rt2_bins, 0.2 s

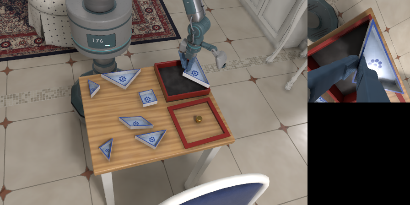R 390 414 66, 0 1 -100, 61 80 0, 2. Base. Camera 1236 44 1007, -56 15 -81, 13 99 9

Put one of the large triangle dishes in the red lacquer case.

0 128 128 127 128 127 129 255 128 128 128
